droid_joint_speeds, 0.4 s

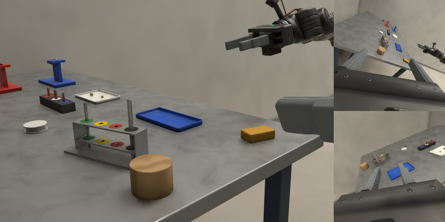R joints -11 69 -3 144 -4 -34 -109, 482 -316 169, 92 36 -15, 36 -93 -6, 47. L joints 31 58 -3 111 -57 20 -95, 544 301 221, 48 -86 -20, -81 -52 27, 110. Torso joints 679. Camera 674 528 271, -2 -96 -29, -100 4 -4

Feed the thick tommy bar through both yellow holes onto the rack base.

[1.27, 0.03, -1.09, -0.02, -0.36, -0.44, 0.44, 0.67, -0.01, 0.00, 0.00, -0.01, 0.00, 0.00, -0.01, 0.00, 0.005]
